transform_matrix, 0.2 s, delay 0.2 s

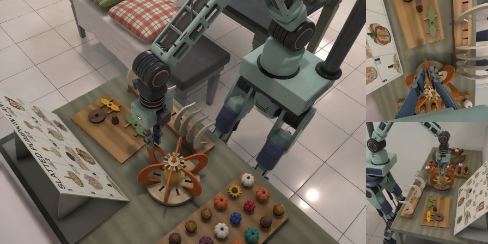R 550 -55 151, 0 0 -100, -100 -8 0, 16. Base. Camera 888 368 939, -45 -42 -79, -73 68 6
matrix: 0.085 -0.996 -0.002 0.550 -0.996 -0.085 -0.001 -0.055 0.001 0.002 -1.000 0.151; gripper: 0.016
base: 0.000 0.000 0.000

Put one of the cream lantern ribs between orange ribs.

matrix: 0.242 -0.970 0.004 0.533 -0.970 -0.242 -0.002 -0.087 0.003 -0.004 -1.000 0.197
